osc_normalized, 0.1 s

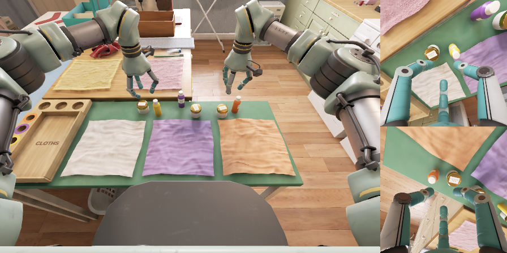R 630 -169 138, 0 1 -100, -1 100 1, 44, tips 0 -30 147, 26 15 147, -26 15 146. L 606 180 140, 0 0 -100, 1 -100 0, 46, tips 0 31 147, 27 -15 147, -27 -15 147. Base. Head 0 52. Camera 104 -3 552, 62 0 -79, 0 -100 0

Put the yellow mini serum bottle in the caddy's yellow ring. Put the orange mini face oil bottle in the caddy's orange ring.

[-0.001, -0.002, 0.000, 0.000, 0.000, 0.000, 0.38, 0.000, 0.000, 0.000, 0.000, 0.000, 0.000, 0.000, 0.000, 0.000, -0.001, -0.002, 0.001, 0.000, 0.000, 0.000, 0.34, 0.000, 0.000, 0.000, 0.000, 0.000, 0.000, 0.000, 0.000, 0.000, 0.004, -0.020, 0.001, 0.000, 0.000]
